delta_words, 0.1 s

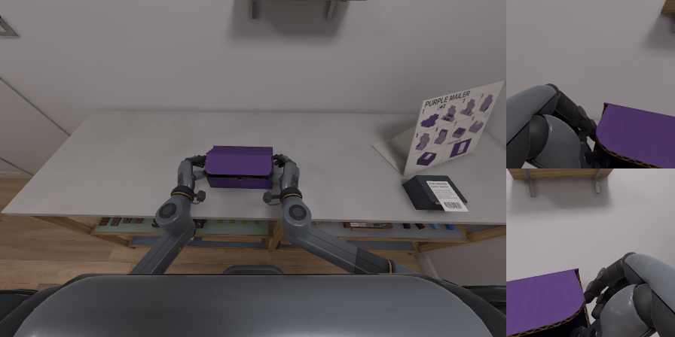R 71 492 358, -47 54 70, 57 -41 71, 27, tips 20 25 124, 26 74 126, 6 63 124, -14 65 121. L -166 489 362, 48 53 70, 56 42 -71, 10, tips 21 -33 125, 25 -65 128, 6 -54 124, -13 -57 121. Base. Head 0 55. Camera 1407, 0 82 57, 100 0 0

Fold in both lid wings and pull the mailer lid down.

R right 3 near 9 tipaway 0 open 25t497484500i501510498m500518500r498518500 L right 1 down 4 tipnear 1 cw 1 tipleft 1 close 10t497489497i499516496m500501500r500499500 B500500500
